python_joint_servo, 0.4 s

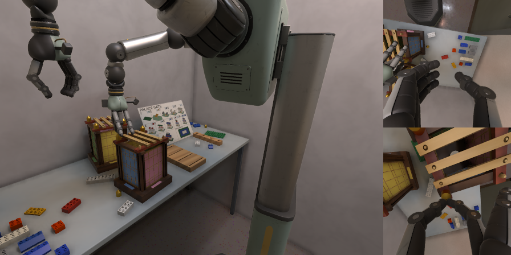R joints 93 -3 -109 71 -69 12 8, 543 77 291, -3 7 -100, -92 39 6, 0, tips 0 -10 145, 23 100 132, 0 6 147, -23 100 132. L joints 137 49 -131 109 -77 26 45, 500 318 492, 1 -1 -100, 13 99 -1, 31, tips 0 25 145, 23 -23 147, 0 -23 147, -23 -24 147. Torso joints 914. Base. Camera -96 644 604, 42 -84 -34, -89 -46 4
right.servo_j([1.630, -0.049, -1.907, 1.232, -1.200, 0.211, 0.140])
right.gripper.move(0.000)
right.move_thumb(0.000, -0.010, 0.145)
right.move_index(0.023, 0.100, 0.132)
right.move_middle(0.000, 0.006, 0.147)
right.move_ring(-0.023, 0.100, 0.132)
left.servo_j([2.390, 0.848, -2.284, 1.901, -1.347, 0.458, 0.788])
left.gripper.move(0.031)
left.move_thumb(0.000, 0.025, 0.145)
left.move_index(0.023, -0.023, 0.147)
left.move_middle(0.000, -0.023, 0.147)
left.move_ring(-0.023, -0.024, 0.147)
torso.move(0.914)
base.move(0.000, 0.000, 0.000)

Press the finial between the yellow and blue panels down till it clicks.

right.servo_j([1.611, -0.054, -1.919, 1.217, -1.187, 0.202, 0.132])
right.move_thumb(0.000, -0.006, 0.143)
right.move_index(0.023, 0.094, 0.137)
right.move_middle(0.000, -0.001, 0.144)
right.move_ring(-0.023, 0.093, 0.137)
left.servo_j([2.388, 0.846, -2.285, 1.898, -1.347, 0.458, 0.787])
left.gripper.move(0.030)
left.move_thumb(0.000, 0.026, 0.145)
